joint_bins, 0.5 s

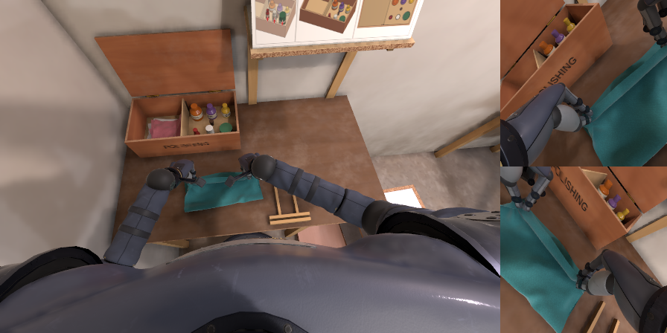R joints 15 20 -58 97 5 -65 41, 400 -28 53, -14 -4 -99, 93 34 -14, 0, tips 15 40 126, 24 52 126, 7 51 127, -10 43 56, -22 42 51. L joints -9 19 -19 104 8 -57 14, 407 187 48, -10 1 -100, -98 17 10, 0, tips 15 -38 125, 25 -46 124, 6 -50 125, -10 -43 56, -22 -42 51. Torso joints 894. Base. Head -6 66. Camera 109 -6 782, 41 -4 -91, -10 -100 0

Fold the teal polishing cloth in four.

130 123 130 108 129 141 127 0 128 128 128 128 128 128 128 128 128 128 128 128 128 128 128 136 126 126 111 132 131 125 0 128 128 128 128 128 128 128 128 128 128 128 128 128 128 128 128 128 128 128 128 128
